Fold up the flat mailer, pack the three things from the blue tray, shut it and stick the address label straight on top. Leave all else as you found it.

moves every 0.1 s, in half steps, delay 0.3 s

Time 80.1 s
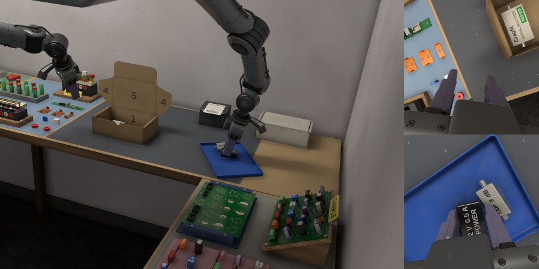C525 R539681601477597506513497599038e537561547 L390648632512593536561522424045e305572574

R492514487496498501490
hold
hold
R492484487
R490452487496502501500
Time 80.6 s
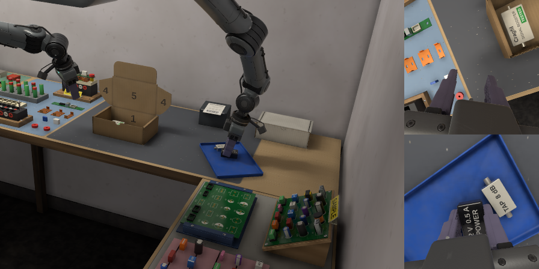C525 R539681601477597505513498599037e537561548 L390648633512593536561522424045e305572574

R496416501498524498500e550452444
R489400506500548500500
R455416511500570502500
R424440520500584502500
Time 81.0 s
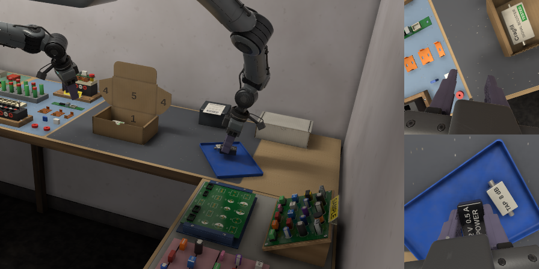C525 R538671600478598505520500598037e543555541 L389647632512593536561522424045e305572574

R403468529500590502500
R397486530500592500500
R393498530500592500500
R394500532500590500500
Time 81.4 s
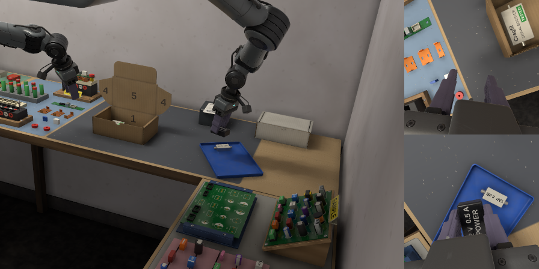C525 R524657604485597516572500569037e547552529 L389648632512593536561521424045e305572574

R395502530500590502500
R395502530500588500500
R395502530500570500500
R396502534500548500500e421556540
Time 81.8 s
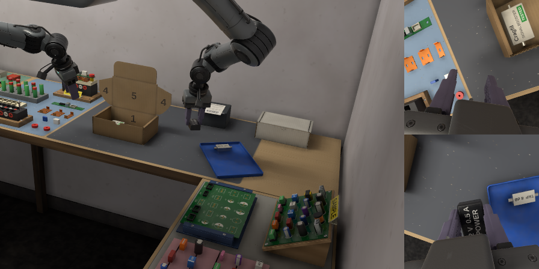C525 R500657610498597522600500507037e536566530 L389648632512593536561522424045e305572574

R401502537500524500500e426542548
R401502541e431532551
R401504543e433524555
R402506545e434516559
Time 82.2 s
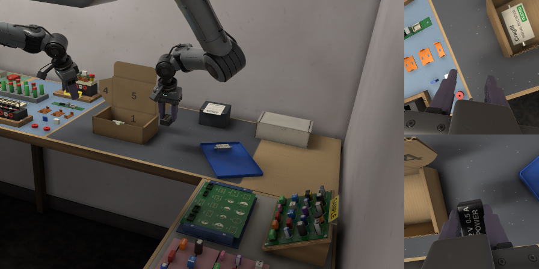C525 R477657618507597521595500469037e518578539 L389648632512593536561522424045e305572574

R402506547
R406506545
R425504536
R447502526
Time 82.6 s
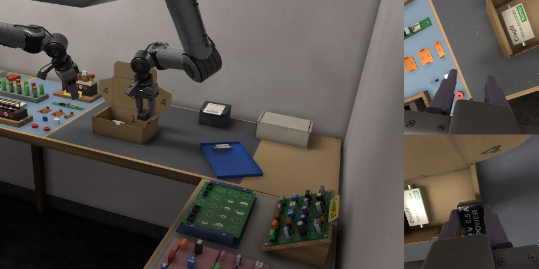C525 R455659627507597521595500469037e503582551 L389648632512593536561522424045e305572574

R474502514
R491500505
hold
hold
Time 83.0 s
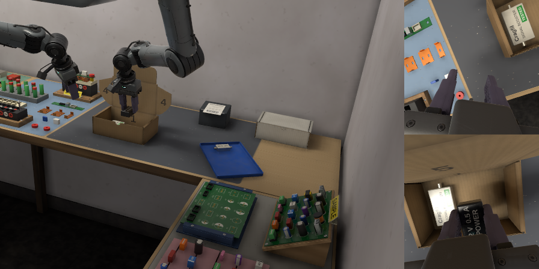C525 R443660634507597521595500469037e494583559 L389648632512593536561522424045e305572574

R503524504
R503552506
R501572504
R498580502e482492527
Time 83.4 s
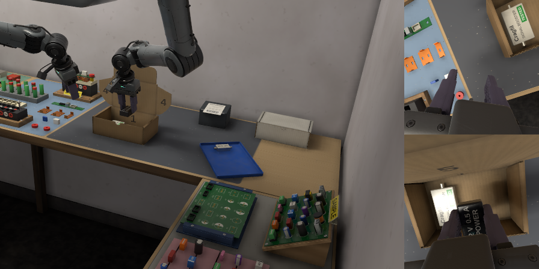C525 R443662634507597521595500469037e494582560 L389648632512593536561522424045e305572574

R500570500e479494523
R502550500e480496513
R500532498500502500500e485500506
R500518498500502500510e490500503
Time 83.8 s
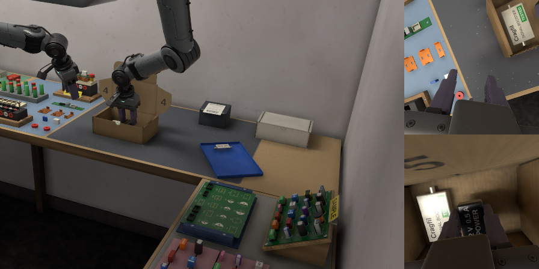C525 R443678635507597521595500469037e490581565 L389648632512593536561522424045e305572574

R498512500500500502508
R500514498
hold
R498502500
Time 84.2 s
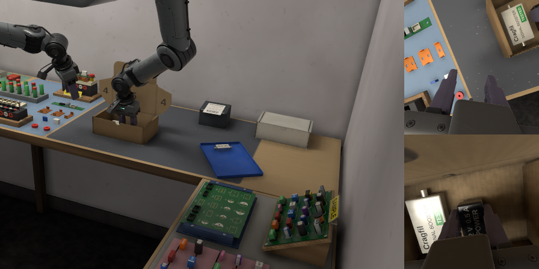C525 R443681635508597522595499469037e488580566 L389648632512593536561521424045e305572574

hold
hold
hold
hold
hold
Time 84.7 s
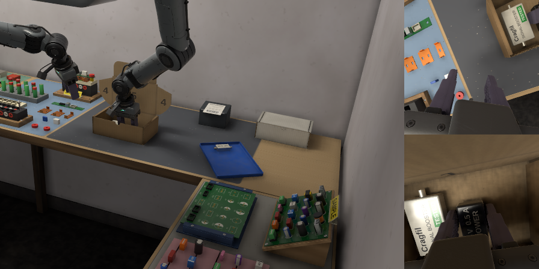C525 R443683634507597522595500469045e487580566 L389648632512593536561522424045e305572574

R499482496
R499460494
R499434494
R499412496
R503412495
R514428488
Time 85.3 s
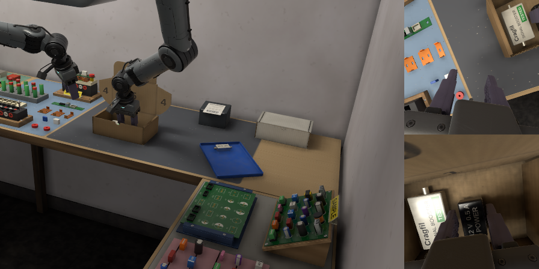C525 R443677633507597522595500469045e492581563 L389648632512593536561521424045e305572574

R548452470e534506460
R582472457
R602486450
R604496450500494498507
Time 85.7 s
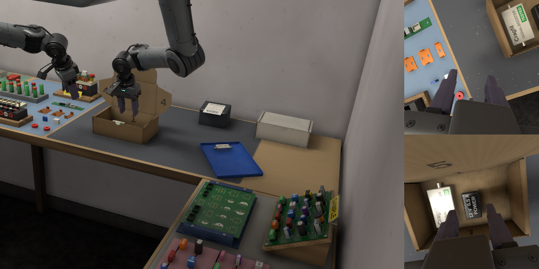C525 R445659631506597522595501469045e498583555 L389648632512593536561522424045e305572574

R605502456500466498500
R607504461498436500500
R611508471498422500500
R611512483500416500500e593428488
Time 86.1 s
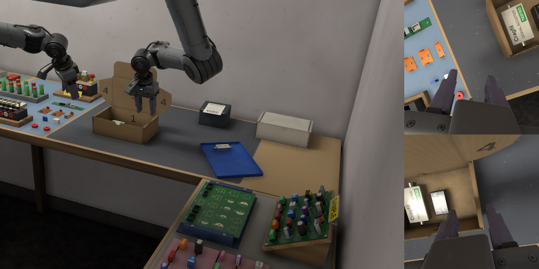C525 R467657621506597523597500474045e516579542 L389648632512593536561521424045e305572574

R610516491500414500500
R613516497500414500500
R611518497500412502500
R611518499500412500500
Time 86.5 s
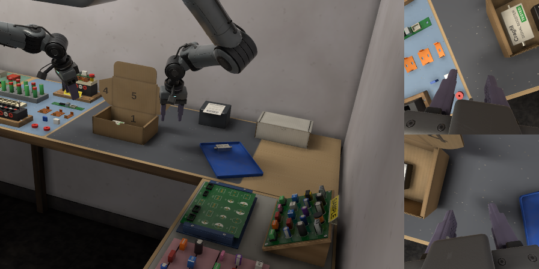C525 R491659615493597522594499533052e536565539 L389648632512593536561521424045e305572574

R611518499500414500500
R611518499500414500500
R609518498500414500500
R603518498500418500500e476478595
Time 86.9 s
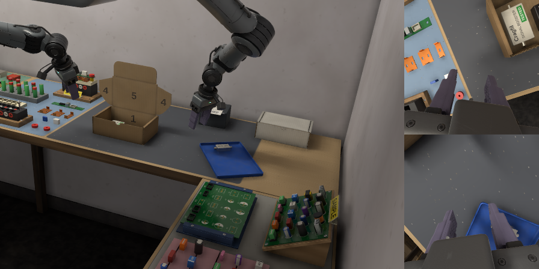C525 R516663615481597512554500584052e541556545 L389648632512593536561521424045e305572574

R587516499500432500500e468480594
R569508502500450498500e459490579
R538504500500472498500e469500547
R512502500e486500516
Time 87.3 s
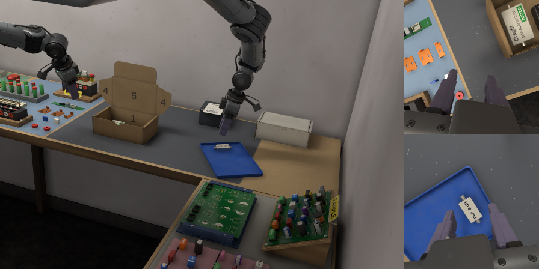C525 R539667615476597499495500600052e537552564 L389648632512593536561522424045e305572574

hold
R500502498500500498500
hold
hold
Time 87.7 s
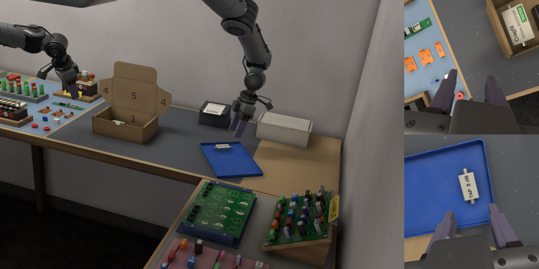C525 R546667615477597495477500597052e533551570 L389648632512593536561522424045e305572574

hold
hold
R483514496500498500500
R467530493500494500500
R456548491500492500500
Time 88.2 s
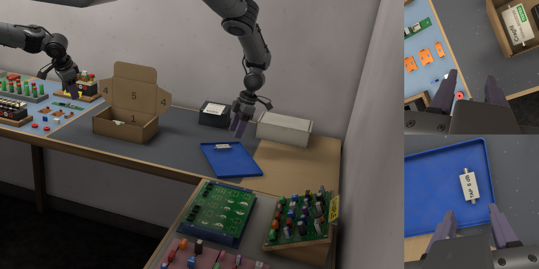C525 R546667615478597495477500597052e533551569 L389648632512593536561522424045e305572574

R458556490500494500500
R470554490
R485542496500500500460
R496522501500500500460
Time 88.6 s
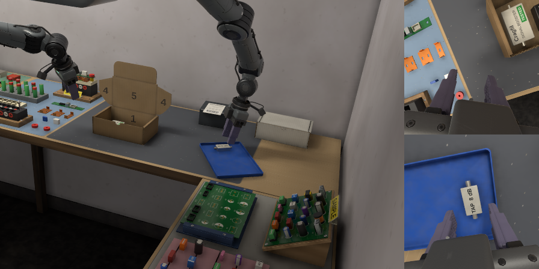C525 R538677613478597494472500596052e527557570 L389648632512593536561522424045e305572574

R501508504502500500460
R504502499500500500460
R502500498500500500469
hold
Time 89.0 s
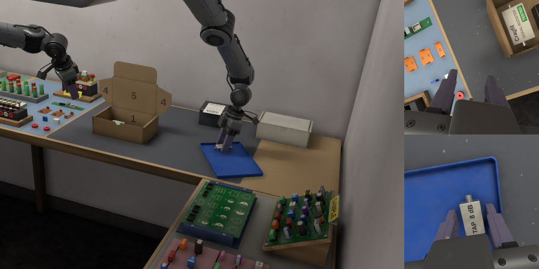C525 R536683612478597494472500596031e517562575 L389648632512593536561522424045e305572574

hold
hold
hold
R500482498
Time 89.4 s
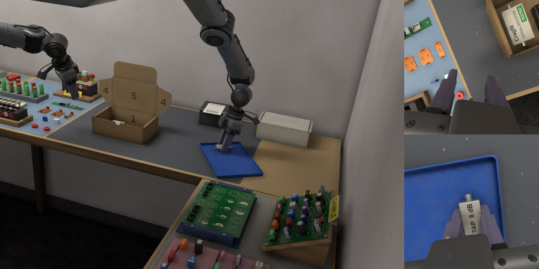C525 R536683612478597494472500596029e518562575 L389648632512593536561522424045e305572574

R500460500500502500500
R506438501500512500500
R498430502500526500500
R490430502500552500500e571466422
R480432501500576502500
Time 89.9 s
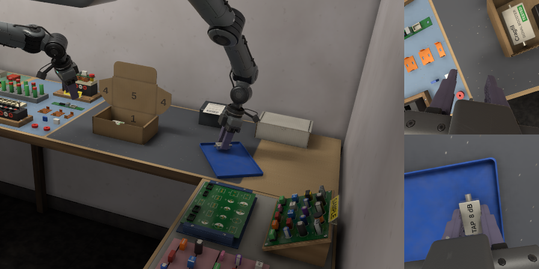C525 R536677612478597494474500597029e531557565 L389648632512593536561521424045e305572574

R462444502500584502500
R446458504500586502500
R432474506500586502500
R428486505500586502500
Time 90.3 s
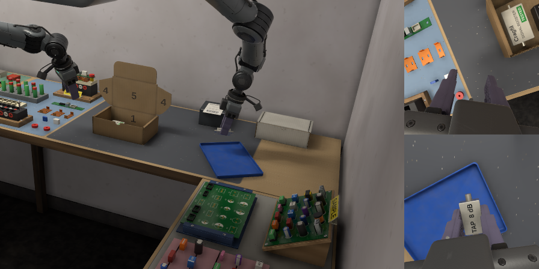C525 R533662612478598504518500598029e544552547 L389648632512593536561521424045e305572574

R428494507500586500500
R428498507500588500500
R426500507500588502500
R426502505500586502500e467540497
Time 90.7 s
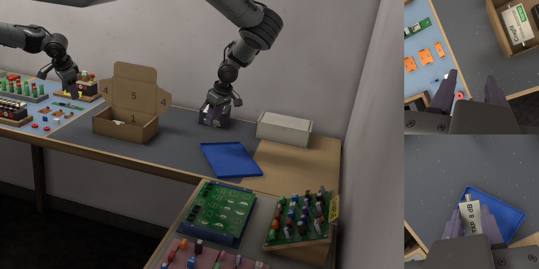C525 R519657613485597517574500567029e544555537 L389648632512593536561521424045e305572574

R428502505500586500500
R430500505500582500500
R428502505500558500500
R428502507500532500500
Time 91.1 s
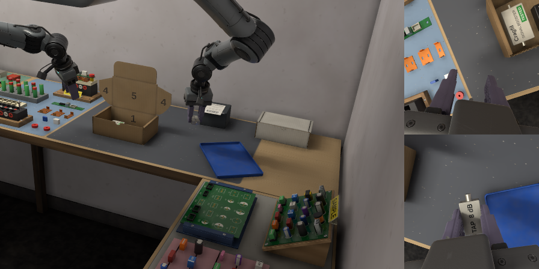C525 R503657615498597523600500507029e536565535 L389648632512593536561522424045e305572574

R431500513500514500500
R431502514
R430504519
R431504523e459520537
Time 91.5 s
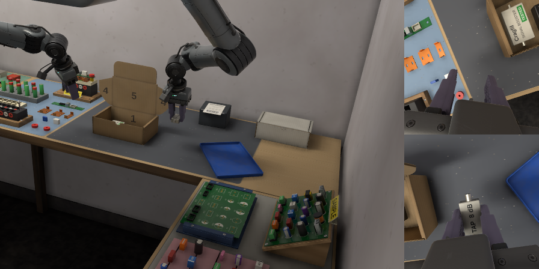C525 R487657616507597522595500469029e525574538 L389648632512593536561522424045e305572574

R435504526e457516539
R438504532e455514539
R436506532e453512539
R440506533e453510539
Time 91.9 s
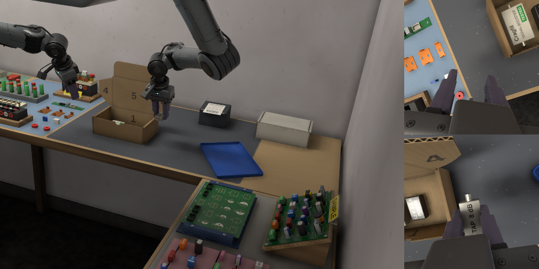C525 R472658620507597522595500469029e516579546 L389648632512593536561522424045e305572574

R452504530e463504534
R467504519
R483502511
R494500503
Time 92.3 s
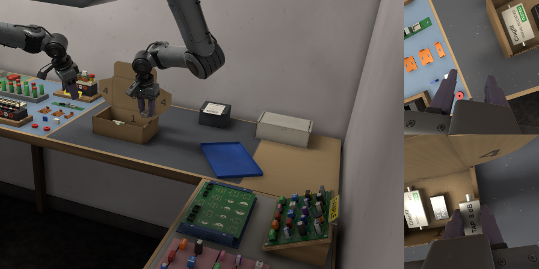C525 R459659628507597521595500469029e506581554 L389648632512593536561522424045e305572574

hold
hold
hold
hold
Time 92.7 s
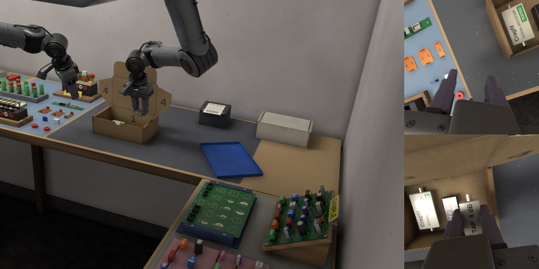C525 R455660629507597522595500469029e504581555 L389648632512593536561522424045e305572574

R502524502
R503552504
R500574502
R500580502
R500570500
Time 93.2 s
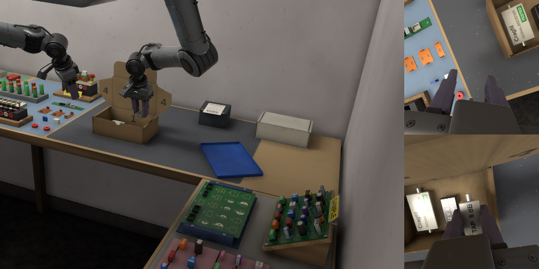C525 R456665630507597521595500469029e504580557 L389648632512593536561522424045e305572574

R500550500
R500530500
R500518500500500500510
R500508500500500500508
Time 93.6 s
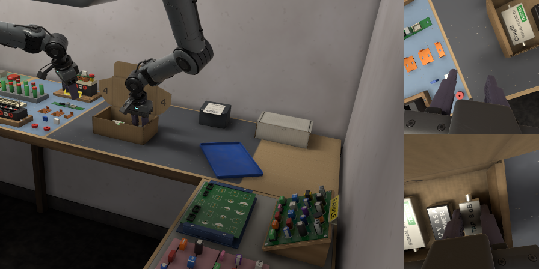C525 R456680630507597521595500469029e500580560 L389648632512593536561522424045e305572574

R500502500
hold
R500500500
hold
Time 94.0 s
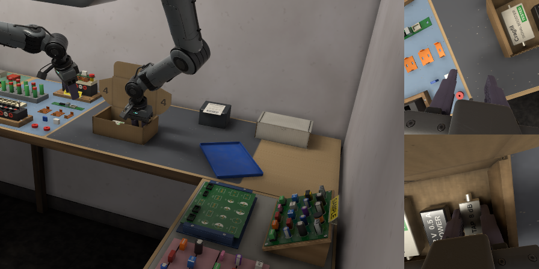C525 R456683630507597522595500469034e499580560 L389648632512593536561522424045e305572574

hold
hold
R500484498e510496500 L505494509498510500500
R499462496e521496495 L513486518494520503500
R500432498e528498486 L520480525493528505500
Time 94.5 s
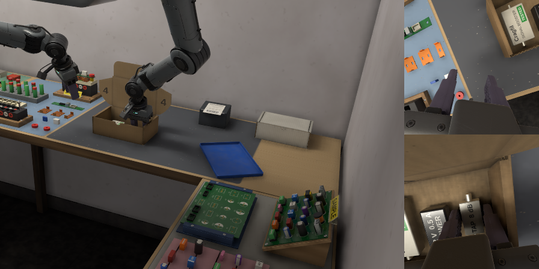C525 R456683630507597522595500469037e499580560 L389648632512593536561522424045e305572574

R500414498e523500478 L520478527491534505500
R500422500e513502482 L519476530489536506500
R502438500500492500508 L521476529489538508500e575532551
R508438497498460498500 L523476529489538508500e555508585
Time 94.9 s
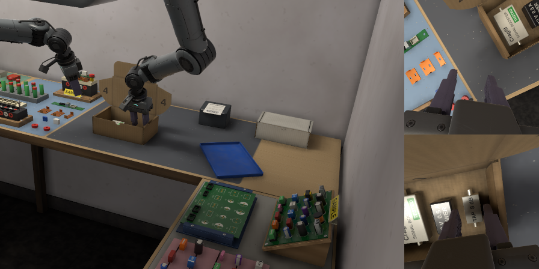C525 R455669629507597522595500469037e504580558 L393644637516595528544519412045e314578574

R516432498495428497500 L523476531489536506500e531482609
R532434497493414497500 L523476533491536505500e504450631
R543440493491410497500 L521480531489538508500e495430638
R553444492493410495500 L519484533489538508500e507428622
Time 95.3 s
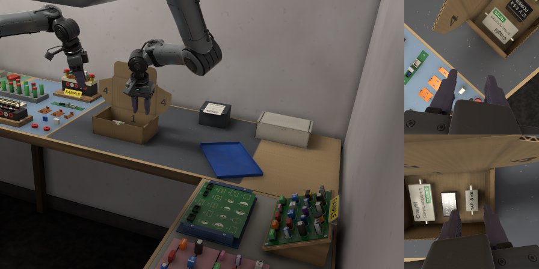C525 R457655629502598522600499498044e510578557 L398638644518597516517513402045e326580590

R556448494493410497500e560444525 L520486535489536508500e520434602
R556450497491410497500e565422543 L521490533489536506500e531442584
R556452508491414497500e561402557 L524492537491534505500e539450571
R549464531493426497500e538408563 L524496537493524505500e541460554
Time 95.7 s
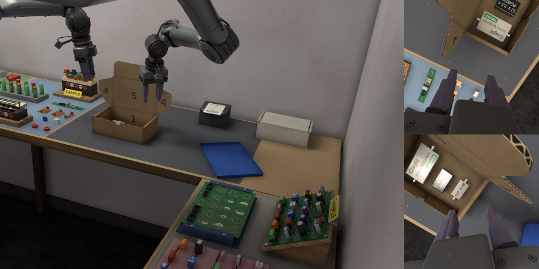C525 R468642627492599515579497561045e523567562 L402634651515599504489506401045e327566616

R538478551496444499500e508426564 L524498535496514503500e537468541
R524488553498468500500e494448554 L516500528e526476526
R517494542e491472534 L513500520500502500500e517484518
R509498519 L507500509
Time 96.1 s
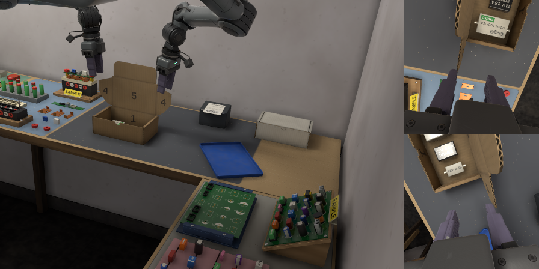C525 R478634633488599505535499594045e531549575 L408633659512599496470500405045e335556629

hold
hold
hold
R498514502498500498485 L502516500500500500485e502498502
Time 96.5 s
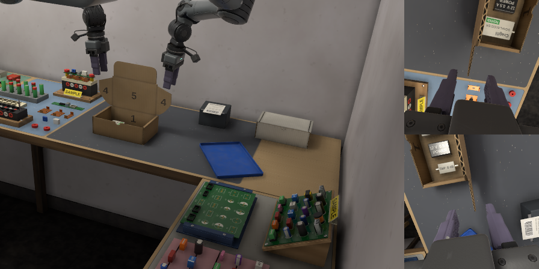C525 R480633639488599504531500595045e530545579 L409633662512599496469500405045e338554632

R496530503 L504530499498500500500e505492507
R494542503 L504540499e509492507
R494546503 L506544499e511496504
R496540501 L504540497e510504500
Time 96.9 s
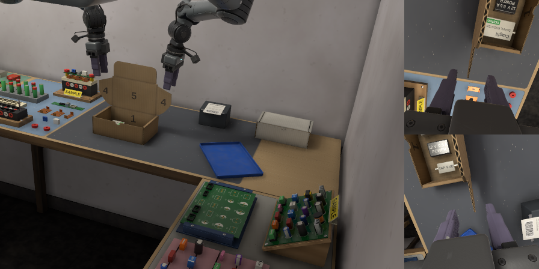C525 R480637639488599503531501595045e528546580 L410637662511599495469499405045e339554632

R496530499 L502528500
R498514502 L502516500
hold
hold
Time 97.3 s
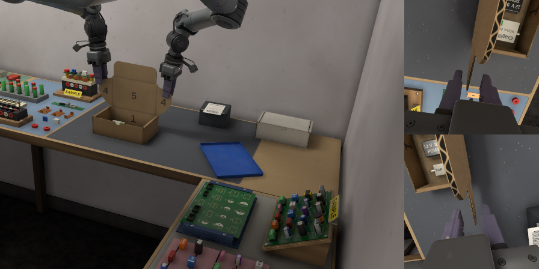C525 R479645639488599503531501595030e525550580 L411645661511599495469499405030e341554633

R500500500500500502470 L500500500500500500470
hold
R500502500
hold
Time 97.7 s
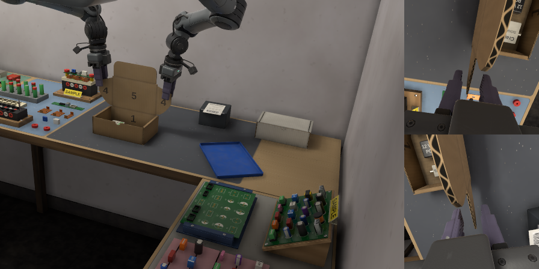C525 R479646640488599503531501595030e525550580 L411646661511599495469499405030e341554632

hold
hold
hold
hold
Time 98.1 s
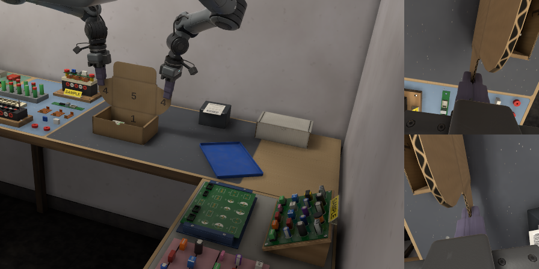C525 R479646640488599503531501595002e525550580 L411646662512599495469499405002e341554632

R497500492500520500500 L497500492500482500500
R493500483500540500500 L495500483500460500500
R486500476502558498500 L496502472500442500500
R482500474504572499500 L499502468502428498500
R476502473506580499500 L504502463504420497500
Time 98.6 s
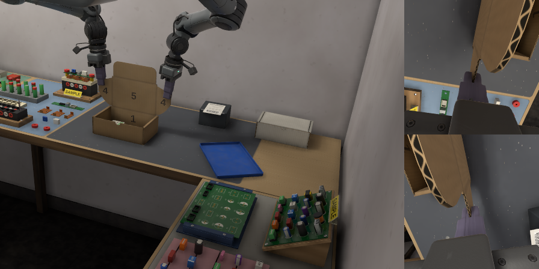C525 R478646639488599505541501591002e526552578 L411646660512599497479500402002e339556631

R472504474508582501500 L508504462505418495500
R466504477510584500500 L512506462507418493500
R465506481512582502500e480536477 L517508463509418491500
R463508485515580504500e476536477 L519508467510420488500
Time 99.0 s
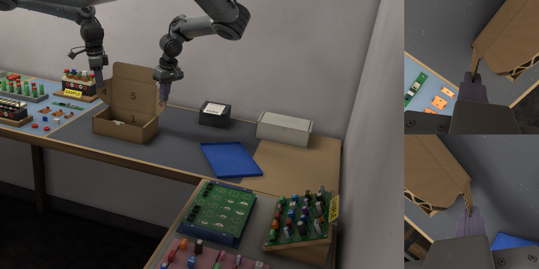C525 R474646633494599513582497556002e527559569 L411646653513599507533503406002e333562623

R464510489517578505500 L521510468512422484500
R464510491519574507500 L524512474511426482500e498530460
R469510493521564507500 L523512476513434482500e495520468
R477514493525538502500 L513514480518462483500e477494495
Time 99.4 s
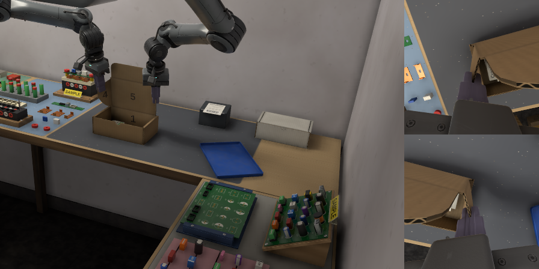C525 R467647629505597525600496497002e521567564 L414647646511597523582504443002e332570614

R486516488526512496500 L503518481524488486500e468466529
R490518485527500492500 L499520482527500490500e484452551
R492518485525496492500e515460546 L498520484525502490500e508458553
R492518487525496492500e498468551 L498520484525504492500e529472546
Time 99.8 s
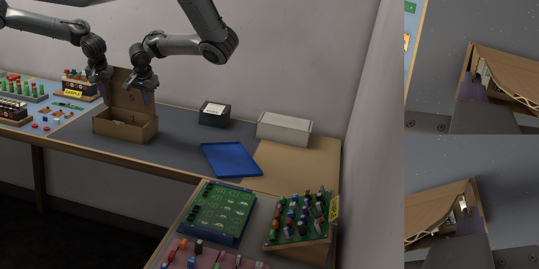C525 R461650627515591538591503459002e522569560 L418650641511591540598497479002e328569613

R492522485525498490500 L498522484527504492500e553482541
R494524485527498490500 L498524484527504492500e579490539
R496524488527496490500 L496524488527504492500e595500528
R497524492527496490500 L497524492527502492500e589516503
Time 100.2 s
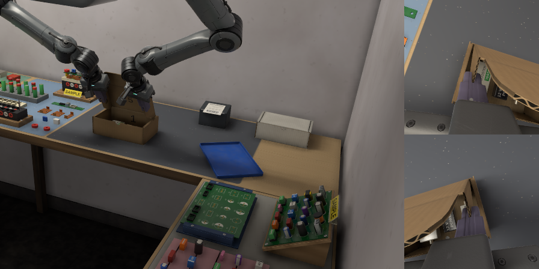C525 R460654624520580556591506459002e521561572 L417654638517580557598495479002e335562624

R495522495523498490500e428522521 L497522494525502494500e576530480
R490520498516498496500e457558468 L499516494518502497500e549530474
R495512497512498496512e478572435 L501510496512502498500e525522480
R502506498e496552444
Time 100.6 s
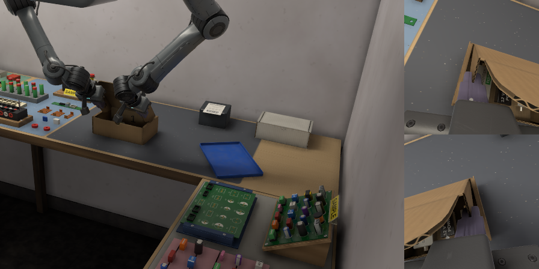C525 R460659622525565572592507461002e506560585 L416659636522565573597492477002e354565626

R504502497e504520473 L504502499
R502500502500498498500 L505500503500502500500
hold
hold
